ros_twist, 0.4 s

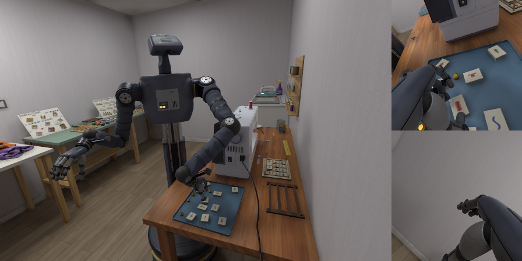R 449 -411 267, 52 -11 -85, 83 -17 53, 96, tips 15 -12 123, 21 106 124, 4 106 125, -13 107 122, -28 104 102. L 382 144 41, 9 30 -95, 96 -29 0, 31, tips 16 -15 108, 16 -79 109, 6 -44 74, -10 -40 66, -21 -39 60. Base. Camera 1184 30 644, -95 10 -30, 13 99 -7

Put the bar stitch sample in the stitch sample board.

right_twist: {linear: {x: 0.000, y: 0.000, z: 0.000}, angular: {x: 0.00, y: 0.00, z: 0.00}}
right_gripper: {position: 0.096}
right_thumb: {thumb_x: 0.000, thumb_y: 0.000, thumb_z: 0.000}
right_index: {index_x: 0.000, index_y: 0.000, index_z: 0.000}
right_middle: {middle_x: 0.000, middle_y: 0.000, middle_z: 0.000}
right_ring: {ring_x: 0.000, ring_y: 0.000, ring_z: 0.000}
right_little: {little_x: 0.000, little_y: 0.000, little_z: 0.000}
left_twist: {linear: {x: -0.003, y: -0.007, z: -0.018}, angular: {x: 0.01, y: 0.01, z: 0.02}}
left_gripper: {position: 0.031}
left_thumb: {thumb_x: 0.000, thumb_y: 0.000, thumb_z: 0.000}
left_index: {index_x: 0.000, index_y: 0.000, index_z: 0.000}
left_middle: {middle_x: 0.000, middle_y: 0.000, middle_z: 0.000}
left_ring: {ring_x: 0.000, ring_y: 0.000, ring_z: 0.000}
left_little: {little_x: 0.000, little_y: 0.000, little_z: 0.000}
cmd_vel: {linear: {x: 0.000, y: 0.000}, angular: {z: 0.000}}
